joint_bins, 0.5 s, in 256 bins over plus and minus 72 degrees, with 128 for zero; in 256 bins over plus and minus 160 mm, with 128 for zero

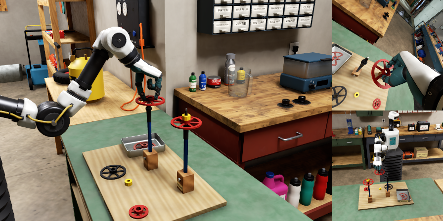R joints 59 8 86 -1 -106 8, 619 -310 338, 0 0 -100, 97 -25 0, 13, tips 15 28 124, 15 68 125, 7 44 65, -10 42 58, -21 41 53. Torso joints 332. Base. Camera 129 -1136 650, 52 78 -35, 83 -56 -1

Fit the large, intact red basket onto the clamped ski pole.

137 115 113 122 134 124 0 128 128 128 128 128 128 128 128 128 128 128 128 128 128 128 128 128 128 128
